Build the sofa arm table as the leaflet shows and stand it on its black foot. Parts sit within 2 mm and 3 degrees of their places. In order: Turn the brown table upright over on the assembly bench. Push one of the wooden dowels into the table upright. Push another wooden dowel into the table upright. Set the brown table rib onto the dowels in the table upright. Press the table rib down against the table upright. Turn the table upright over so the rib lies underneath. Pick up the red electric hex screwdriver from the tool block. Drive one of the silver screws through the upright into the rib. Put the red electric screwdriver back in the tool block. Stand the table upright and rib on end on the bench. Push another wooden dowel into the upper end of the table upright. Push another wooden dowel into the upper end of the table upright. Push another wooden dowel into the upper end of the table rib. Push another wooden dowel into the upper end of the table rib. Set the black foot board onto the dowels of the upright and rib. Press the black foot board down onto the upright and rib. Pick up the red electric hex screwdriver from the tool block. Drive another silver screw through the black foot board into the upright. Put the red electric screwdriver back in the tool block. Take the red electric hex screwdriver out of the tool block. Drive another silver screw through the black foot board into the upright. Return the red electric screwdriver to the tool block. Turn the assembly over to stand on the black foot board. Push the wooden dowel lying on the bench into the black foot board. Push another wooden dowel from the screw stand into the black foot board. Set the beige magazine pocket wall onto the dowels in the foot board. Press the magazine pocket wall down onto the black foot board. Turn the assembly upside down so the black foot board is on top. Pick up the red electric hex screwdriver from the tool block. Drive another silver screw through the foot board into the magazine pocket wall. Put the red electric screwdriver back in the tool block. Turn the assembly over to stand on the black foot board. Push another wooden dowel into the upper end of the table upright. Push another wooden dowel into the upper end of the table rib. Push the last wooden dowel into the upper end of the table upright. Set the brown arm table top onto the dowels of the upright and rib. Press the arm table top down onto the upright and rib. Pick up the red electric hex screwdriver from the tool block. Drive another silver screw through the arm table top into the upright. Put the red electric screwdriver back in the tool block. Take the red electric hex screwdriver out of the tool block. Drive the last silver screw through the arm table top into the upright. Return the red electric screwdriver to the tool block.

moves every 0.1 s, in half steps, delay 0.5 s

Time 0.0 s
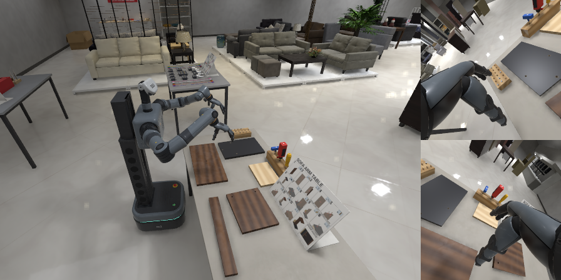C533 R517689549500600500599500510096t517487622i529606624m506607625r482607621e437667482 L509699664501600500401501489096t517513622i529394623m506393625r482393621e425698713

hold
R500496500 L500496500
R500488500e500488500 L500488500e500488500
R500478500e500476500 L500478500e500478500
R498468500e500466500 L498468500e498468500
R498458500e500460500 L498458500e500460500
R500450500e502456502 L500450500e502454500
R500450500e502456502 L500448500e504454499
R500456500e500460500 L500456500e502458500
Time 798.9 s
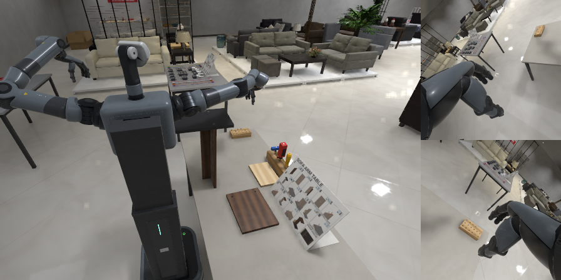C533 R569655624499600503473497596072t517502624i528591625m506591625r483591621e536594524 L312588557500600500464500407073t517498624i528409625m506409625r483409621e298573454

B505500502
B505500502
B505500503
B505500503
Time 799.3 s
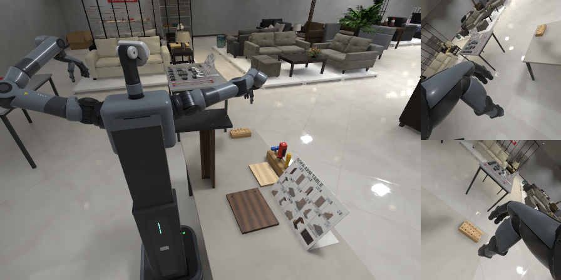C533 R567655627499600503472497596072t517502624i528591625m506591625r483591621e535594527 L310588558500600500464500407073t517498624i528409625m506409625r483409621e297573455

B504500502
B504500502
B504500502
B503500502
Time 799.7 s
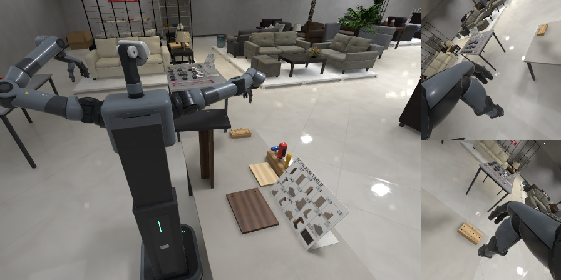C533 R565655631499600503471497596072t517502624i528591625m506591625r483591621e534594530 L309588560500600500465500406073t517498624i528409625m506409625r483409621e297573456

B503500501
B503500501
B502500501
B502500501
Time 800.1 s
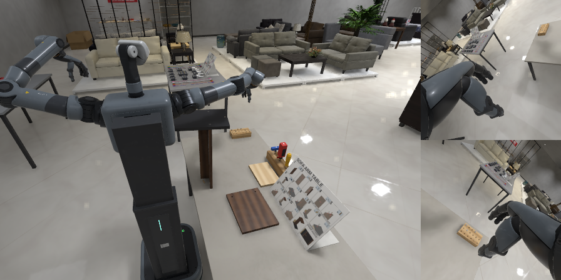C533 R563655634499600503471497596072t517502624i528591625m506591625r483591621e532594534 L308588561500600500466500406073t517498624i528409625m506409625r483409621e296573457

hold
B502500501
hold
L501500502
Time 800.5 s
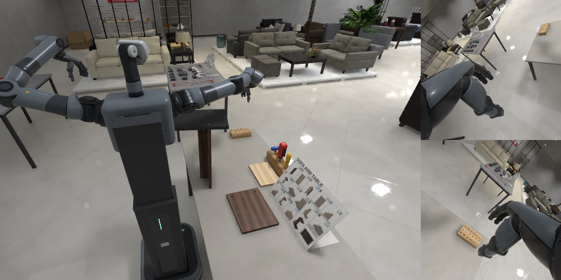C533 R562655636499600503470497595072t517502624i528591625m506591625r483591621e532594535 L307588562500600500466500406073t517498624i528409625m506409625r483409621e296573458

hold
B501500500
hold
B503500501
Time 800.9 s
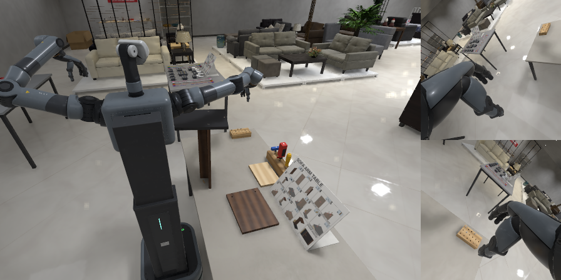C533 R562655637499600503470497595072t517502624i528591625m506591625r483591621e531594536 L306588562500600500466500406073t517498624i528409625m506409625r483409621e296573458

B505500502
B506500504
B507500505
B509500505
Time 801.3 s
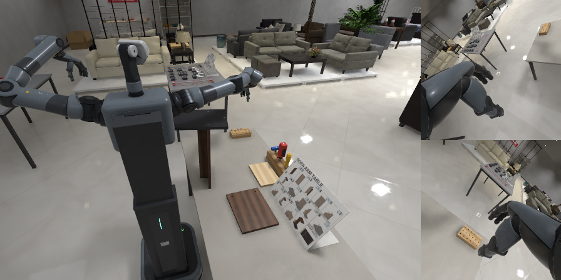C533 R561655637499600503470497595072t517502624i528591625m506591625r483591621e531594537 L306588562500600500467500406073t517498624i528409625m506409625r483409621e296573458

B509500505
B509500505
B510500505
B510500505
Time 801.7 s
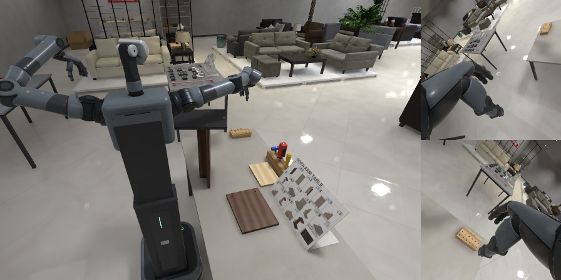C533 R559655641499600503469497595072t517502624i528591625m506591625r483591621e530594540 L305588564500600500467500405073t517498624i528409625m506409625r483409621e295573460

B510500505
B510500505
B509500505
B507500504
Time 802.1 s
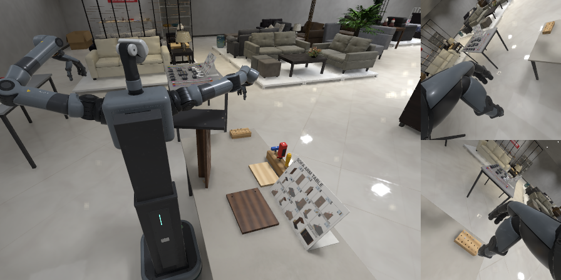C533 R556655646499600503468497595072t517502624i528591625m506591625r483591621e528594544 L302588565500600500469500405073t517498624i528409625m506409625r483409621e294573461

B506500503
B505500502
B504500502
hold
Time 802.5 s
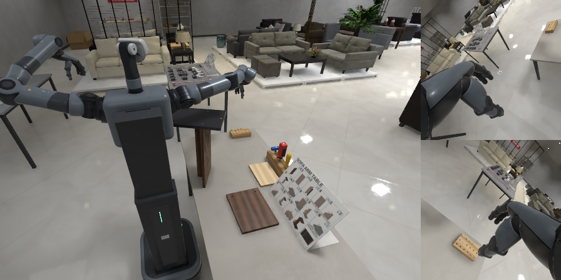C533 R551655653499600503466497594072t517502624i528591625m506591625r483591621e525594551 L299588568500600500470500405073t517498624i528409625m506409625r483409621e293573464

hold
B501500500
B503500501
B505500502
